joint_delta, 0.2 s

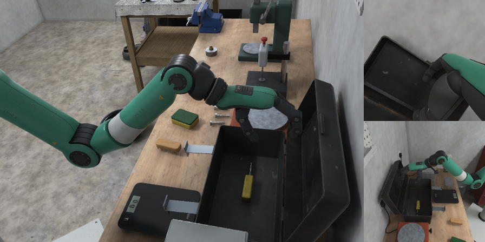R joints 37 37 97 -7 -74 6, 702 -474 286, 28 -28 -92, 65 -65 40, 76, tips 21 10 153, 30 105 155, 5 106 154. Camera 263 -901 832, 33 70 -64, 86 -50 -10

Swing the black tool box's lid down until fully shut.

R504538476498520498499t500500500i500500500m500500500
